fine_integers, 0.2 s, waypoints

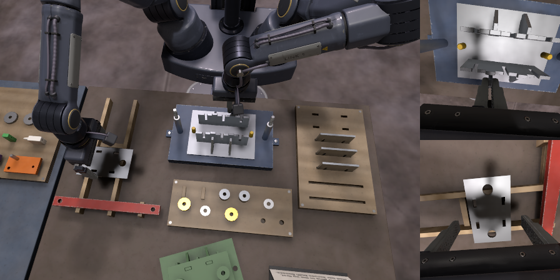R 517 -335 69, 0 0 -100, 100 0 0, 108. L 343 25 82, 0 0 -100, 3 -100 0, 5. Base. Camera 765 11 801, -40 -5 -91, -10 100 -2
51748,-33468,6859,-22150,-22248,-42,10804,34339,2524,8202,-31410,-442,20,515,0,0,0

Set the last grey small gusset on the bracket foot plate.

51743,-33481,6854,-22151,-22248,-34,10804,34373,2543,7304,-31407,-79,46,15,4,12,2
